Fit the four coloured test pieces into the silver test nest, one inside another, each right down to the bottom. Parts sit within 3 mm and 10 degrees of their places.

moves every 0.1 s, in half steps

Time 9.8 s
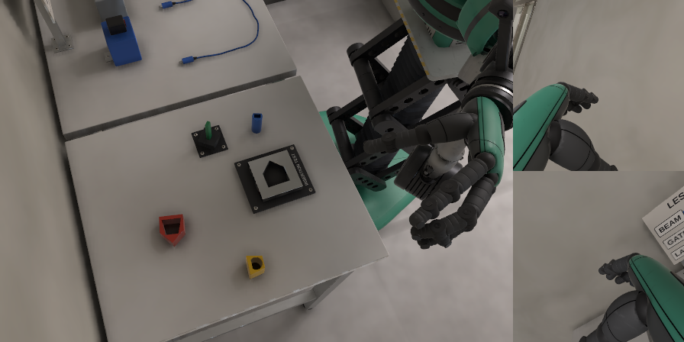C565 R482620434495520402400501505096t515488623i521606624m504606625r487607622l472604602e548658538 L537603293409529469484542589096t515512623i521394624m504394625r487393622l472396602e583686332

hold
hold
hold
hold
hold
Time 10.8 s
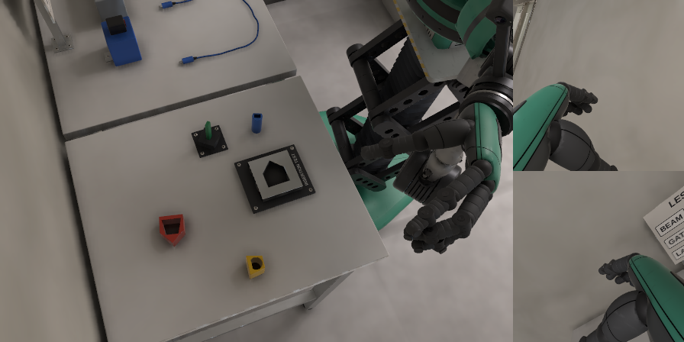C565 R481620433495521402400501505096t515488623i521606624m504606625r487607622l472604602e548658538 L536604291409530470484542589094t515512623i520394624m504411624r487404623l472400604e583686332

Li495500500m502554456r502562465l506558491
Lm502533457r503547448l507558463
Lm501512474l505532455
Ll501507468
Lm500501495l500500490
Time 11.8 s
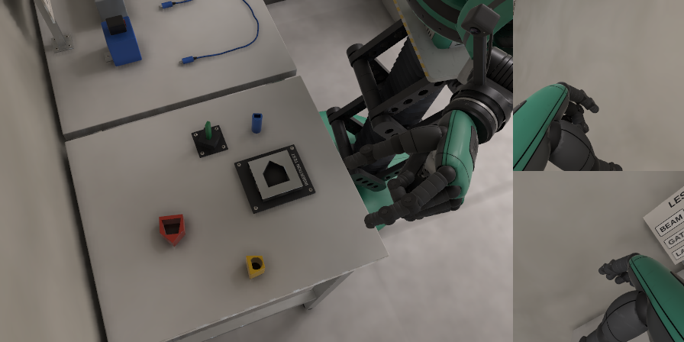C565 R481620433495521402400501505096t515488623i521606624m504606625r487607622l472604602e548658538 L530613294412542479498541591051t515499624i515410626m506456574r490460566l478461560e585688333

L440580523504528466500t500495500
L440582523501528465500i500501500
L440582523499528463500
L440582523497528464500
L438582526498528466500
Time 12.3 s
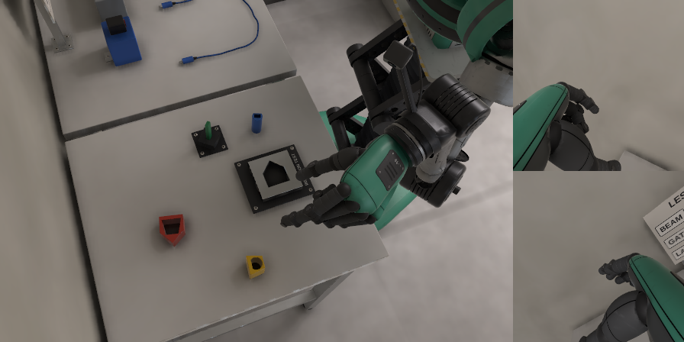C565 R481620433495521402400501505096t515488623i521606624m504606625r487607622l472604602e548658538 L514636301427569499533536587047t515496624i515411625m506456574r490460566l478461560e588691335

L438582526494526467500e514500490
L438582526491526465500e511496487
L438582526489528466500
L438582526488528468500
L436582526486528468500
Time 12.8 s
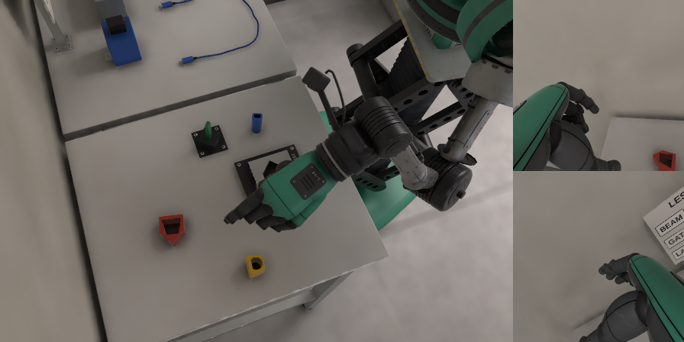C565 R481620433495521402400501505096t515488623i521606624m504606625r487607622l472604602e548658538 L499659308453588508563527573047t515496624i515411625m506456574r490460566l478461560e590690332

L437582528484526469500
L437582528483526471500
L437584528481528472500
L437584528479528472500
L437584530477528475500
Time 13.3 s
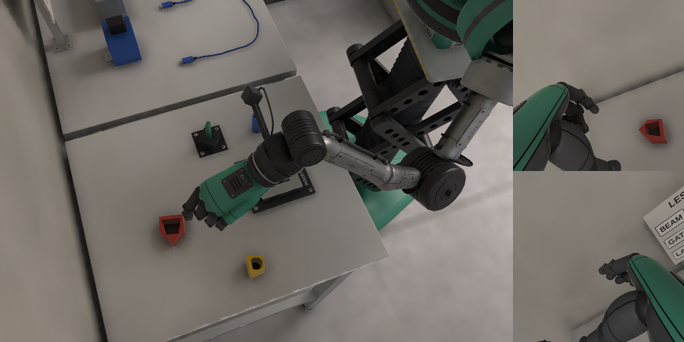C565 R481620433495521402400501505096t515488623i521606624m504606625r487607622l472604602e548658538 L484682314481598500585516551047t515496624i515411625m506456574r490460566l478461560e585686331

L438586532475526475500
L438586532474526478500
L438586532472528478500
L437586530470528481500
L439586530471526483500
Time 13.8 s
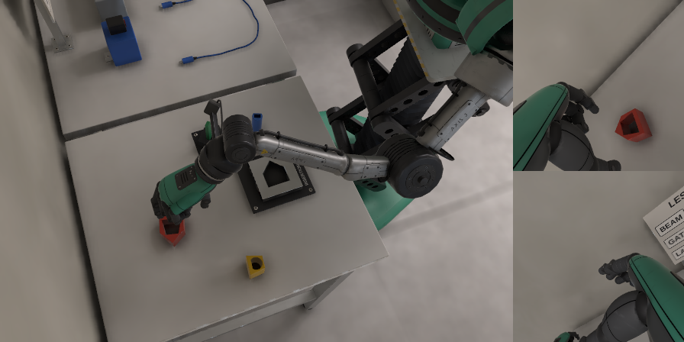C565 R481620433495521402400501505096t515488623i521606624m504606625r487607622l472604602e548658538 L468705321500598479597505526047t515496624i515411625m506456574r490460566l478461560e574683336

L449576527474524486500
L460562522477520489500
L472542513484514496500
L484526504491508498500
L494512500
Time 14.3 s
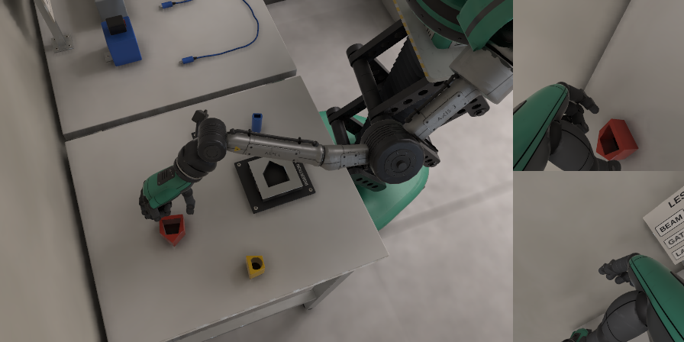C565 R481620433495521402400501505096t515488623i521606624m504606625r487607622l472604602e548658538 L461718324505594465599499513047t515496624i515411625m506456574r490460566l478461560e567681342

hold
hold
hold
L500500500498500500500
hold
L501502496t500495500i500505500
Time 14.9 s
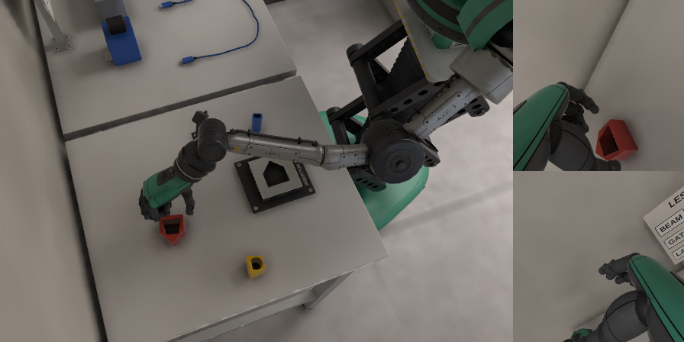C565 R481620433495521402400501505096t515488623i521606624m504606625r487607622l472604602e548658538 L461718324505593464599500512047t515496624i515411625m506456574r490460566l478461560e567681342

L503506487i500506500
L505512480498498500500t500495500i500506500
L503522481t500496500i500505500
L503526487t500496500i500505500
L502522491t500496500i500505500
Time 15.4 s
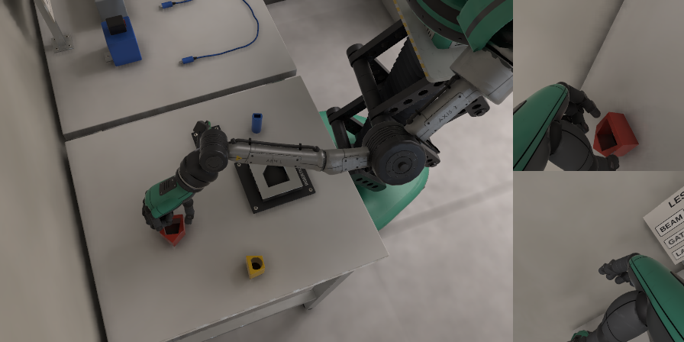C565 R481620433495521402400501505096t515488623i521606624m504606625r487607622l472604602e548658538 L462723320505593464599500513036t515489624i515420625m506456574r490460566l478461560e568681342

L500514494t500496500i500505500
L499506496t500496500i500505500
Lt500496500i500505500
Lt500496500
Lt501489499i501510499m500500497r500500497l501500498
Lt501483498i501516497
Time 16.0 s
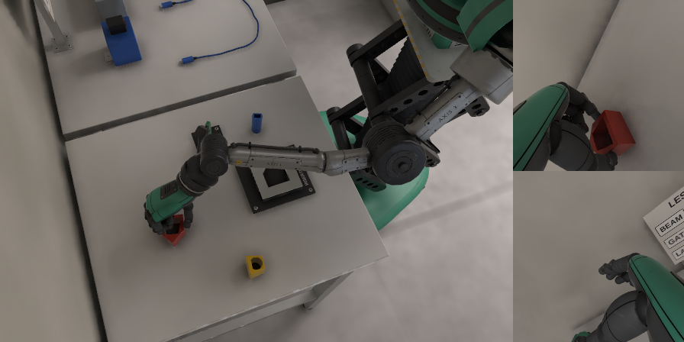C565 R481620433495521402400501505096t515488623i521606624m504606625r487607622l472604602e548658538 L462725319505593463599500513030t515485624i515425626m506456573r490460565l479461558e568682342

Lt501483497m500500497r500500497l501500497
Lt501481497i502518496m500500497r500500497
Lm500500497r500500497l501500498
L502496500500502500500i502519496m500500497r500500497l500500498
L502484501500508500500m500500497r500500497l500500498
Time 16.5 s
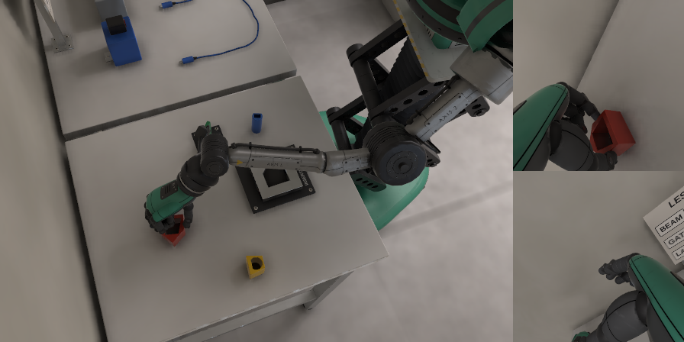C565 R481620433495521402400501505096t515488623i521606624m504606625r487607622l472604602e548658538 L462724319504593463599500512029t515484624i515425625m506456568r490460560l479461555e568682342

L509474504500520500500
L523470511500540500500i502518496m500500497r500499497l500499498
L537476515500554500500
L544480518502562500500m500500497l500499498
L546484519502564500500m500499498r499499499
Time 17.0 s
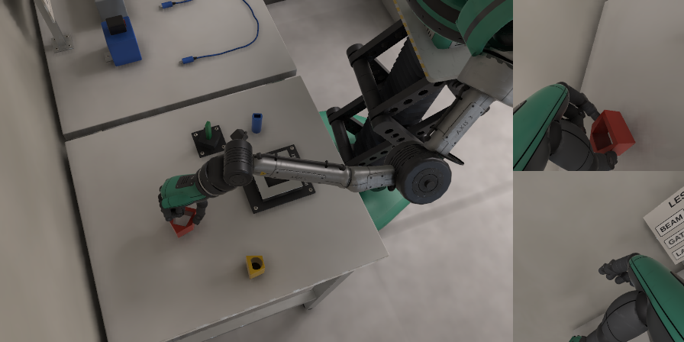C565 R481620433495521402400501505096t515488623i521606624m504606625r487607622l472604602e548658538 L469718323489593465596500471029t515484624i515425625m506456564r491459557l479459552e578683333

L546486519502564500500
L545488522502562500500
L544490520502562500500r500499499l500499499
L546492519502562500500
L546492519502564500500
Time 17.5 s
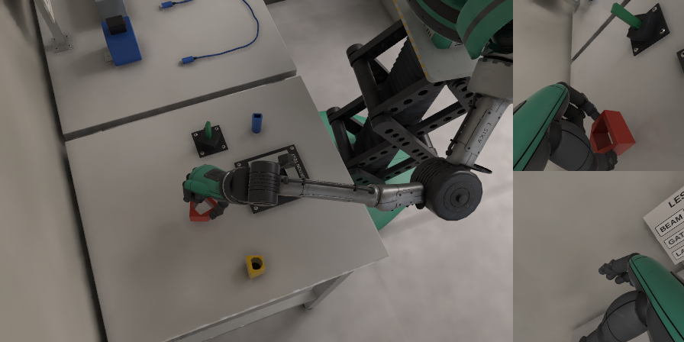C565 R481620433495521402400501505096t515488623i521606624m504606625r487607622l472604602e548658538 L480716329472593476566500424029t515484624i515425625m506455563r490458556l478458551e588681324

L546494519502564500500
L544494518502564500500
L544496520502562500500
L544496520500562500500
L544496520500564498500
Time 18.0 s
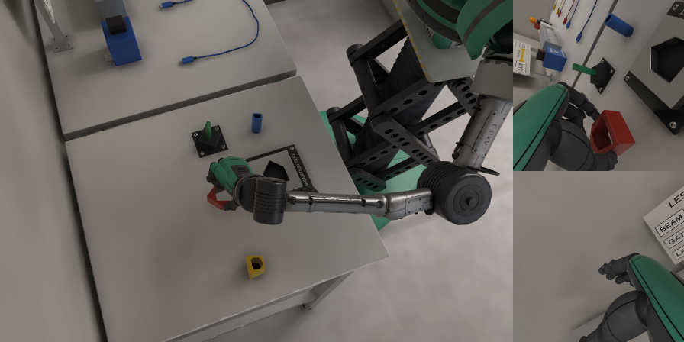C565 R481620433495521402400501505096t515488623i521606624m504606625r487607622l472604602e548658538 L491714335463593494515499401029t515484624i515425625m506455563r490458556l478458551e590678321

L544496520500564498500
L542496520501564498500
L542498520501562498500
L542498520500564498500
L542498520500564500500
